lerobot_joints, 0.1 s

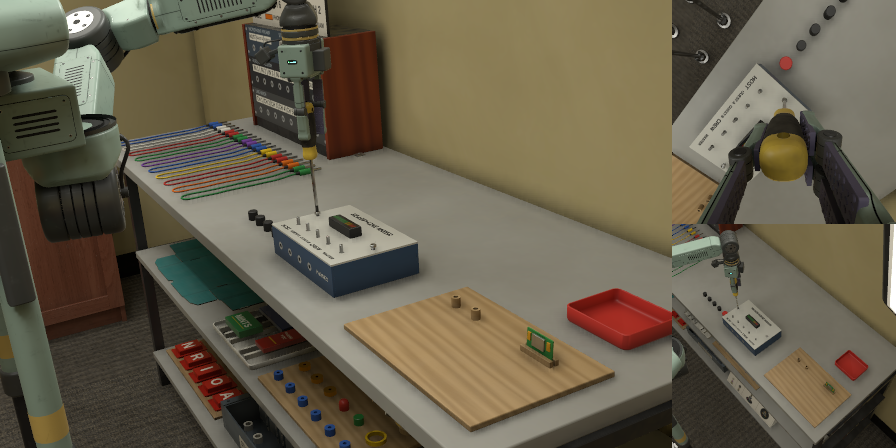R joints -74 118 75 100 60 98 -160, 661 136 226, 0 0 -100, 78 63 -1, 30. Torso joints 610. Base. Camera -8 -1182 576, 44 83 -34, 86 -50 -8
{"j1.pos": -74.3, "j2.pos": 117.7, "j3.pos": 75.5, "j4.pos": 99.7, "j5.pos": 59.7, "j6.pos": 98.2, "j7.pos": -160.2, "grip.pos": 25, "t1.pos": 610.0, "forward.pos": 0.0, "left.pos": 0.0, "turn_left.pos": 0.0}

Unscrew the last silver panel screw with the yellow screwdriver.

{"j1.pos": -74.4, "j2.pos": 117.7, "j3.pos": 75.1, "j4.pos": 100.0, "j5.pos": 60.0, "j6.pos": 98.2, "j7.pos": -159.5, "grip.pos": 16, "t1.pos": 609.8, "forward.pos": 0.0, "left.pos": 0.1, "turn_left.pos": 0.0}
